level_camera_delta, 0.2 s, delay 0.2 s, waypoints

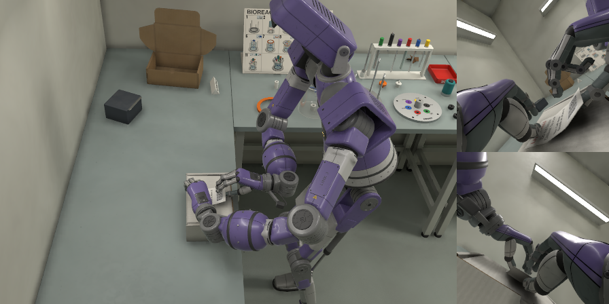R 32 1222 1156, -85 53 -5, -53 -85 -3, 19, tips 15 29 125, 23 63 125, 7 63 125, -10 40 66. L -56 1233 1156, -26 71 66, 26 71 -66, 15, tips 15 -34 123, 21 -64 125, 4 -64 126, -12 -65 122. Base. Camera 2137, 3 67 74, 100 -4 0

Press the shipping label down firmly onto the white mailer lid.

R498500500500499500501t499500500i500499500m500500500r500501499 L500512497498499499538t497538501i500500499m500500499 B501499500
